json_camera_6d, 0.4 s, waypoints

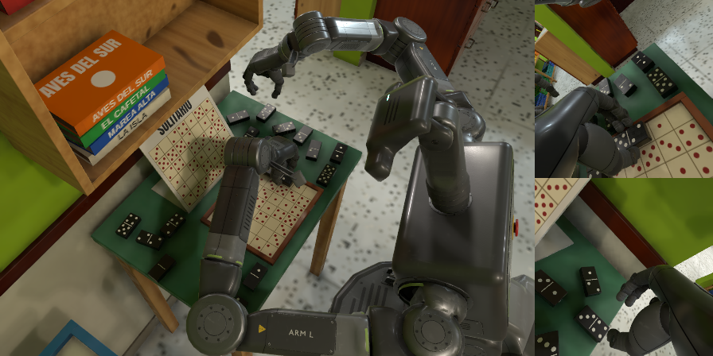R -8 -221 1126, 0 56 83, -94 -28 19, 39, tips 15 20 124, 24 74 125, 7 74 125, -10 40 66, -21 39 60. L 37 -10 1032, 3 52 85, -53 73 -43, 27, tips 16 -25 125, 23 -67 126, 7 -68 125, -10 -43 56, -22 -42 51. Base. Camera 877, 0 -56 -83
{"right": {"position": [-0.008, -0.221, 1.126], "rotation": [-0.340, 0.777, -0.530, -0.941, -0.281, 0.191], "gripper": 0.039, "thumb": [0.015, 0.020, 0.124], "index": [0.024, 0.074, 0.125], "middle": [0.007, 0.074, 0.125], "ring": [-0.010, 0.040, 0.066], "little": [-0.021, 0.039, 0.060]}, "left": {"position": [0.037, -0.010, 1.032], "rotation": [0.847, 0.439, -0.300, -0.530, 0.732, -0.428], "gripper": 0.027, "thumb": [0.016, -0.025, 0.125], "index": [0.023, -0.067, 0.126], "middle": [0.007, -0.068, 0.125], "ring": [-0.010, -0.043, 0.056], "little": [-0.022, -0.042, 0.051]}, "base": [0.000, 0.000, 0.000]}

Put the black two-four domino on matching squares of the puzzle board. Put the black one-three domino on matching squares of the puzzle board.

{"right": {"position": [-0.013, -0.208, 1.120], "rotation": [-0.364, 0.768, -0.526, -0.931, -0.301, 0.205], "gripper": 0.039, "thumb": [0.015, 0.020, 0.124], "index": [0.024, 0.073, 0.125], "middle": [0.006, 0.074, 0.125], "ring": [-0.010, 0.040, 0.067], "little": [-0.022, 0.040, 0.060]}, "left": {"position": [0.025, -0.003, 0.998], "rotation": [0.903, 0.355, -0.243, -0.429, 0.778, -0.459], "gripper": 0.036, "thumb": [0.016, -0.022, 0.125], "index": [0.023, -0.073, 0.126], "middle": [0.007, -0.072, 0.125], "ring": [-0.010, -0.041, 0.062], "little": [-0.022, -0.040, 0.056]}, "base": [0.000, 0.000, 0.000]}
